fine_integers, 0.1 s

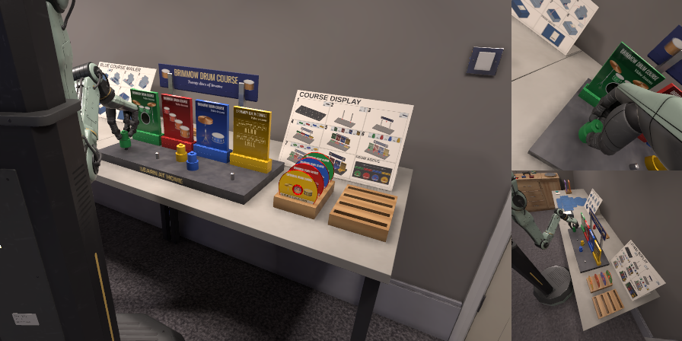R 521 31 89, 3 1 -100, 87 -49 2, 21, tips 20 34 148, 31 73 150, 8 74 149, -14 51 67. Base. Camera -652 -425 485, 91 -4 -41, -2 -100 4
52150,3074,8901,27017,15841,425,2060,1957,3392,14836,3079,7282,15028,819,7441,14927,-1356,5139,6711,0,0,0

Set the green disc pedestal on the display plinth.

52142,3073,7747,27011,15841,451,580,2217,5097,14425,2949,6343,14719,794,6741,14634,-1355,5191,6718,-9,4,1
